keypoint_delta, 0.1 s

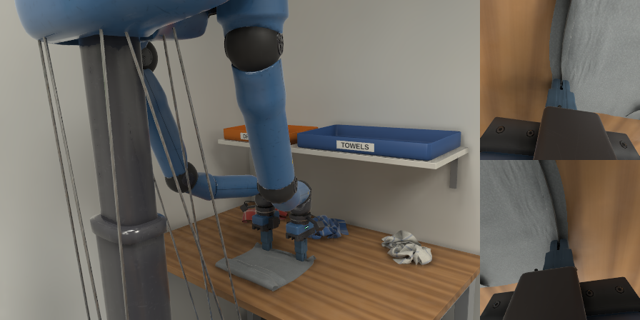R 170 609 1309, 1 100 1, 70 -1 71, 3. L 63 609 1406, 0 100 0, -70 0 -71, 2. Camera 623, -1 20 98, 100 5 0

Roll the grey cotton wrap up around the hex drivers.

R499503497495501496501501502 L498504497495500497501501503
